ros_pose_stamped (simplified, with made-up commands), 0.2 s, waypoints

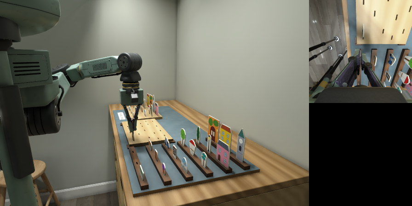R 514 -117 111, -1 0 -100, 71 -71 0, 2. Base. Camera -54 -545 369, 84 49 -23, 50 -87 -1
pose: {position: {x: 0.5139, y: -0.1172, z: 0.1111}, orientation: {x: 0.923, y: 0.384, z: -0.003, w: 0.001}}
gripper: {position: 0.0018}
base: {forward: 0.0000, left: 0.0000, turn_left: 0.000}

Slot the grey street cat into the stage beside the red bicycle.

pose: {position: {x: 0.5571, y: -0.0792, z: 0.1111}, orientation: {x: 0.923, y: 0.384, z: 0.002, w: 0.000}}
gripper: {position: 0.0000}
